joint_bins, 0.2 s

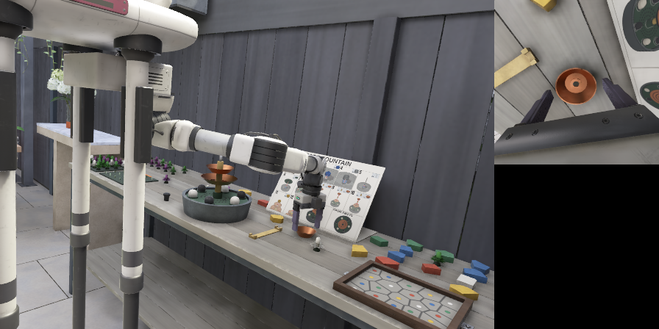R joints 71 87 -99 88 -93 81 -57, 738 -260 37, 0 0 -100, 96 -27 0, 94. Torso joints 686. Base. Camera -301 -890 446, 73 66 -17, 68 -72 11

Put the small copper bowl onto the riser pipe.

128 126 126 126 126 126 127 217 128 128 128 128
